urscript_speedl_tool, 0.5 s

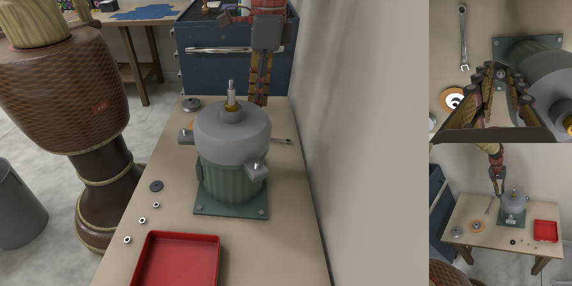R 82 282 461, -5 100 -7, -13 -7 -99, 20. Camera 1191, -4 66 75, 100 6 0

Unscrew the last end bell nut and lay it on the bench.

speedl(in_tool([-0.001, 0.002, 0.000, 0.00, 0.01, 2.17]), a=5)
rq_move(216)
